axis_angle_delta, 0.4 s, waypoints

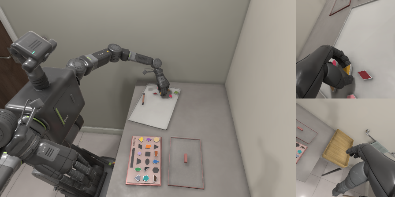R 313 -338 498, 0 0 -100, 100 0 0, 96, tips 15 -12 123, 21 106 124, 4 106 125, -13 107 122, -28 104 102. L 440 520 27, 0 0 -100, -63 78 0, 25, tips 15 -23 124, 24 -63 125, 6 -64 125, -10 -41 61, -21 -40 55. Base. Camera 590 -538 1019, -17 70 -70, 98 19 -4

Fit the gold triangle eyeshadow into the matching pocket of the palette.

right position: -0.1 0.0 0.0
left position: 0.4 -5.5 3.4; rotation: -0.03 -0.96 -0.27 0.1; gripper: 1.0; thumb: 0.2 -0.7 -0.1; index: -0.1 0.2 0.0; middle: 0.0 0.3 -0.1; ring: 0.0 0.0 0.0; little: 0.0 0.0 0.0
base: 0.0 0.0 0.0
